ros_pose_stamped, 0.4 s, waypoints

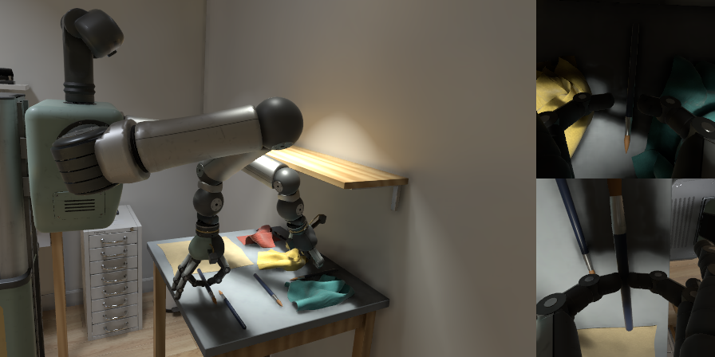R 338 -104 50, 0 0 -100, -100 2 0, 4, tips 0 -13 129, 23 77 145, 0 9 130, -23 77 145. L 694 -60 54, 51 17 -84, 10 -99 -14, 22, tips 0 21 129, 23 -103 129, 0 -19 131, -23 -103 129. Base. Camera 72 -996 560, 42 88 -22, 91 -42 7
right_pose: {position: {x: 0.3379, y: -0.1038, z: 0.0495}, orientation: {x: -0.699, y: 0.716, z: -0.001, w: 0.000}}
right_gripper: {position: 0.0041}
right_thumb: {thumb_x: 0.0000, thumb_y: -0.0128, thumb_z: 0.1286}
right_index: {index_x: 0.0230, index_y: 0.0773, index_z: 0.1454}
right_middle: {middle_x: 0.0000, middle_y: 0.0090, middle_z: 0.1304}
right_ring: {ring_x: -0.0230, ring_y: 0.0773, ring_z: 0.1454}
left_pose: {position: {x: 0.6936, y: -0.0601, z: 0.0537}, orientation: {x: -0.960, y: -0.032, z: -0.267, w: 0.079}}
left_gripper: {position: 0.0219}
left_thumb: {thumb_x: 0.0000, thumb_y: 0.0208, thumb_z: 0.1291}
left_index: {index_x: 0.0230, index_y: -0.1029, index_z: 0.1288}
left_middle: {middle_x: 0.0000, middle_y: -0.0188, middle_z: 0.1308}
left_ring: {ring_x: -0.0230, ring_y: -0.1026, ring_z: 0.1288}
base: {forward: 0.0000, left: 0.0000, turn_left: 0.000}

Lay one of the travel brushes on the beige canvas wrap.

right_gripper: {position: 0.0000}
right_thumb: {thumb_x: 0.0000, thumb_y: -0.0102, thumb_z: 0.1273}
right_index: {index_x: 0.0230, index_y: 0.0780, index_z: 0.1450}
right_middle: {middle_x: 0.0000, middle_y: 0.0036, middle_z: 0.1271}
right_ring: {ring_x: -0.0230, ring_y: 0.0780, ring_z: 0.1450}
left_pose: {position: {x: 0.7018, y: -0.0597, z: 0.0426}, orientation: {x: -0.960, y: -0.030, z: -0.266, w: 0.084}}
left_gripper: {position: 0.0217}
left_thumb: {thumb_x: 0.0000, thumb_y: 0.0203, thumb_z: 0.1290}
left_index: {index_x: 0.0230, index_y: -0.1022, index_z: 0.1290}
left_middle: {middle_x: 0.0000, middle_y: -0.0195, middle_z: 0.1308}
left_ring: {ring_x: -0.0230, ring_y: -0.1027, ring_z: 0.1287}
base: {forward: 0.0002, left: 0.0000, turn_left: 0.000}
